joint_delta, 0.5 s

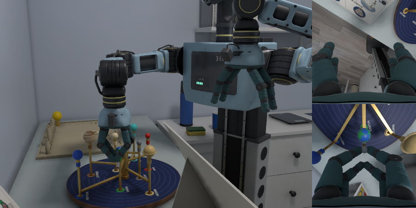R joints 88 6 -87 60 87 -92 -78, 548 -5 147, 0 0 -100, -67 74 0, 6, tips 18 -10 131, 19 12 131, -19 5 130, -19 -6 130. L joints 114 69 -85 120 -68 109 -35, 371 263 307, 0 0 -100, 0 -100 0, 112, tips 19 66 131, 19 -66 131, -19 -66 131, -19 66 131. Torso joints 720. Base. Camera 1007 615 448, -69 -70 -21, -71 70 0

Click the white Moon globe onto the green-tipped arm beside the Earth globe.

R493501496501496508499494t500510496i500481491m500486493r500514493 B500500500
